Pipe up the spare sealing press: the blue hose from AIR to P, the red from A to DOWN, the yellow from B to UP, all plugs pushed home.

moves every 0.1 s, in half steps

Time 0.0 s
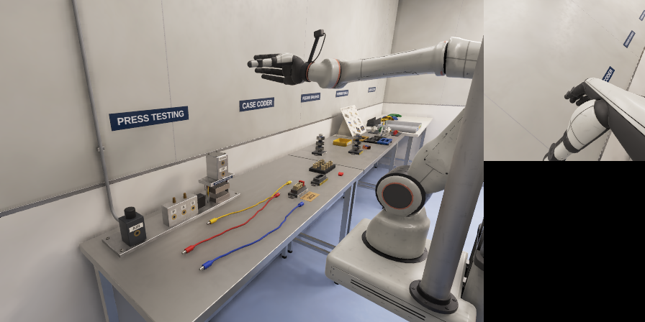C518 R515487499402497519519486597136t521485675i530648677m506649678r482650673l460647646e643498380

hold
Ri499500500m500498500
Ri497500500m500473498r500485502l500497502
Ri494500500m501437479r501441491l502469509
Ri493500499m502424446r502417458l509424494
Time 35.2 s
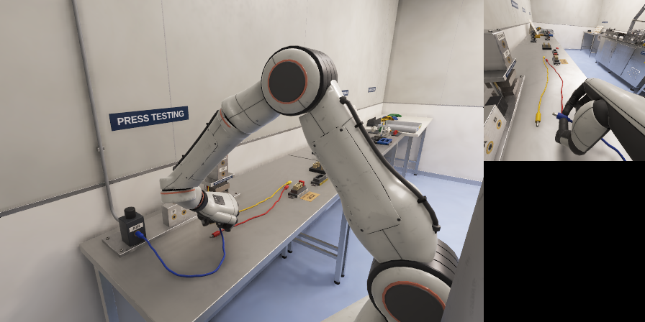C518 R478622447483587546593498537000t525551654i526579656m509564588r486562579l469560572e525503357

R447492492499462503500t505524487i505479486
R446490493499464503500t505526485i505476484
R444492494499464503500t506528484i506475483
R440494495501464502500t505528484
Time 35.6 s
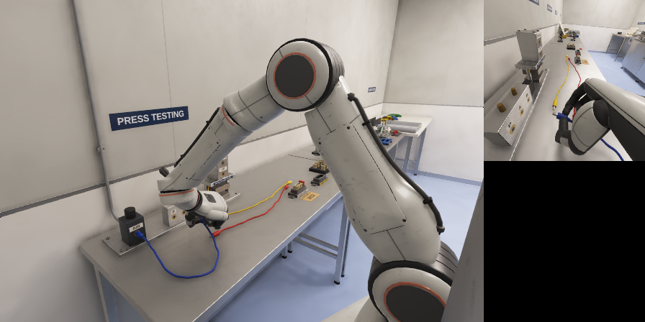C518 R465621446471587539580499561000t525551654i526579656m509564588r486562579l469560572e527501354

R438502505501468502500
R436512515501474502500
R445520524501482502500
R459522526
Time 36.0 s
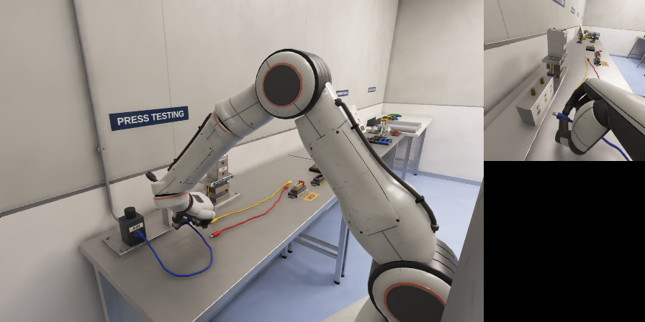C518 R453624448465587534569499573000t525551654i526579656m509564588r486562579l469560572e523504356

R476516520
R493506508501500502500
R503498501
Rt505524487i505478486
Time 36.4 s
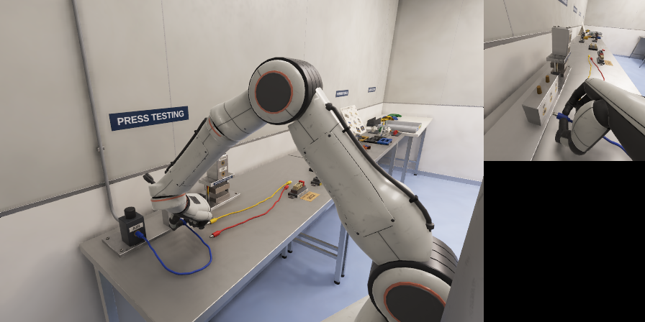C518 R449626451464587534568499573000t525551654i526579656m509564588r486562579l469560572e520507358

Rt505520490i504482489m500501498r499501497l500501498
Rt504516492i503486491m500501497
Rt503512494i502489493m500501498r499501498l500500499
R504498500m500500501r500500501l501499501
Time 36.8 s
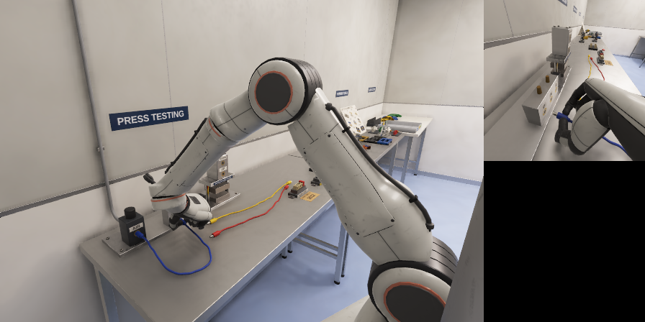C518 R449626451464587534568499573000t526551654i526580656m509565586r485562577l468561570e520507358

hold
hold
hold
R499496503496496497500t502512495m500499501r500500501l501500501
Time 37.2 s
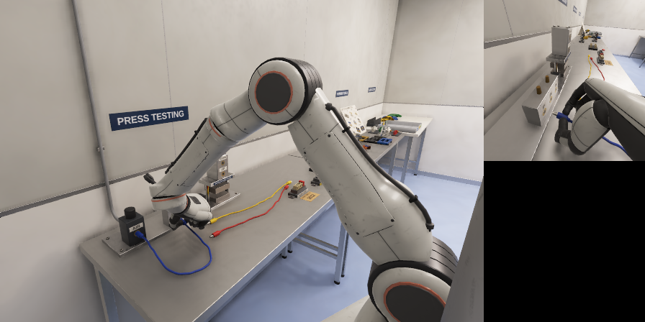C518 R449626451464587534568500574000t526551654i526580656m509565588r486562578l468560571e520507358

R496496506493492495500
R494494510492490493500
R494496510494488492500
R493496508495490494500
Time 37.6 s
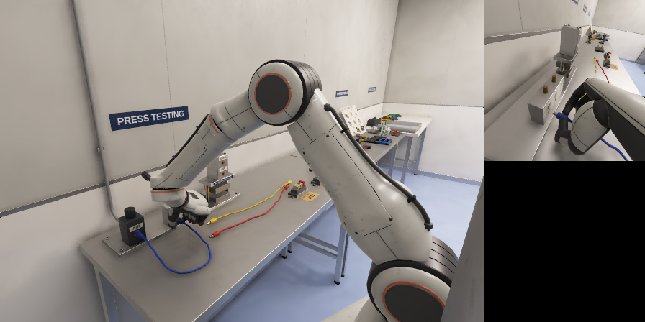C518 R447626453467591526562500579000t526551654i526580656m509564588r486562579l469560572e520508360

R495496504496494495500
hold
hold
hold
R500498504500498500500
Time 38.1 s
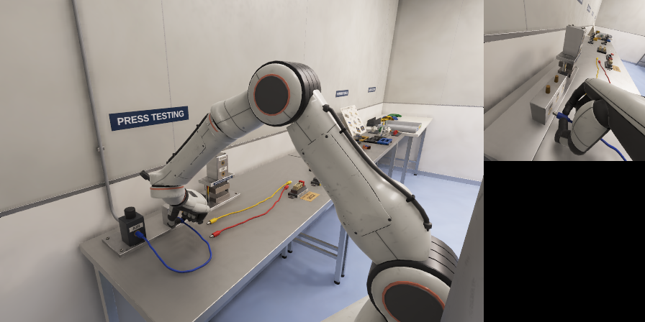C518 R447626453468592524560500580000t526551654i526580656m509564588r486562579l469560572e520508360

R495498509
R495498507
R495498504
R494498505
